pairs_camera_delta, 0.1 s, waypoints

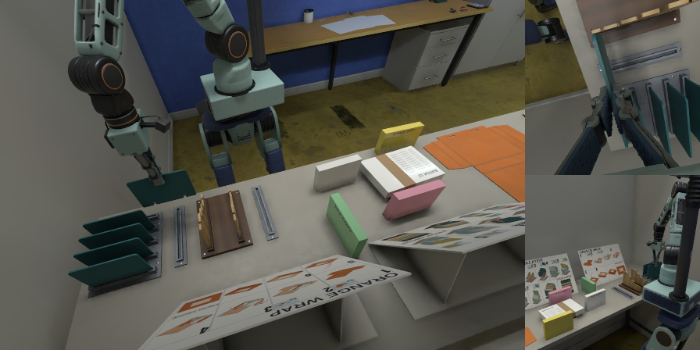R -287 7 641, 8 69 72, 26 69 -68, 3. Base. Camera 638, -8 -68 -73

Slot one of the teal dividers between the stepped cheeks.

position x=+110 y=-21 z=+12 rotation rx=+0.6 ry=+0.3 rz=+0.1 grip=-3 | base forward=+0 left=+0 turn_left=+0.0
